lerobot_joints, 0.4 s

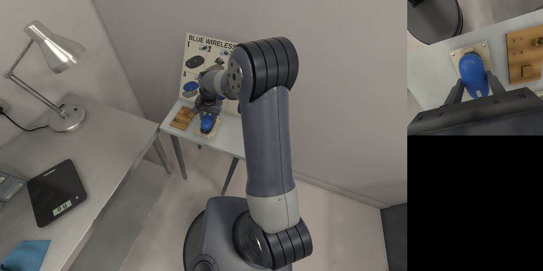R joints -28 47 78 0 55 -141, 504 235 905, 0 -1 -100, 19 98 -1, 53. Torso joints 521. Base. Camera 10 167 1533, 53 10 -84, 18 -98 0
{"j1.pos": -27.9, "j2.pos": 46.7, "j3.pos": 78.5, "j4.pos": -0.3, "j5.pos": 55.0, "j6.pos": -141.0, "grip.pos": 48, "t1.pos": 520.8, "forward.pos": 0.0, "left.pos": 0.0, "turn_left.pos": 0.0}

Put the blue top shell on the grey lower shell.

{"j1.pos": -27.9, "j2.pos": 47.0, "j3.pos": 78.5, "j4.pos": -0.2, "j5.pos": 54.5, "j6.pos": -141.0, "grip.pos": 45, "t1.pos": 520.8, "forward.pos": 0.0, "left.pos": 0.0, "turn_left.pos": 0.0}
